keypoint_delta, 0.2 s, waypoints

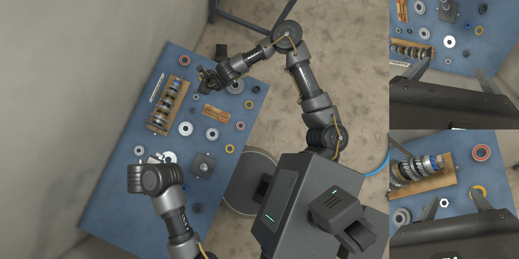R 18 1134 359, -45 86 22, 43 0 90, 76. L -141 827 -59, 0 100 0, -41 0 -91, 110. Camera 1231, 0 99 11, 100 0 0

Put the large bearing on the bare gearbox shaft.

R492522561487484476451485489 L500500500
